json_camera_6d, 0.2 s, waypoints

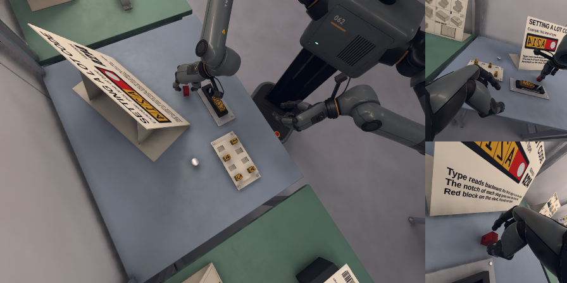R -99 -204 747, -17 12 98, -98 -11 -15, 20, tips 17 21 123, 26 72 125, 6 44 74, -13 40 66. L 233 -105 679, -60 -32 74, 60 -79 14, 17, tips 16 -23 123, 26 -70 125, 6 -44 75, -13 -40 66. Base. Camera 715, 11 -28 -95
{"right": {"position": [-0.099, -0.204, 0.747], "rotation": [-0.089, 0.986, -0.140, -0.982, -0.110, -0.153], "gripper": 0.020, "thumb": [0.017, 0.021, 0.123], "index": [0.026, 0.072, 0.125], "middle": [0.006, 0.044, 0.074], "ring": [-0.013, 0.040, 0.066]}, "left": {"position": [0.233, -0.105, 0.679], "rotation": [-0.532, -0.529, -0.661, 0.602, -0.785, 0.145], "gripper": 0.017, "thumb": [0.016, -0.023, 0.123], "index": [0.026, -0.070, 0.125], "middle": [0.006, -0.044, 0.075], "ring": [-0.013, -0.040, 0.066]}, "base": [0.000, 0.000, 0.000]}

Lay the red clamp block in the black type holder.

{"right": {"position": [-0.100, -0.206, 0.754], "rotation": [-0.055, 0.906, -0.420, -0.992, -0.096, -0.077], "gripper": 0.022, "thumb": [0.017, 0.019, 0.123], "index": [0.026, 0.073, 0.125], "middle": [0.006, 0.044, 0.075], "ring": [-0.013, 0.040, 0.067]}, "left": {"position": [0.233, -0.105, 0.679], "rotation": [-0.532, -0.537, -0.655, 0.608, -0.781, 0.147], "gripper": 0.018, "thumb": [0.016, -0.023, 0.123], "index": [0.025, -0.070, 0.125], "middle": [0.006, -0.044, 0.074], "ring": [-0.013, -0.040, 0.066]}, "base": [0.000, 0.000, 0.000]}
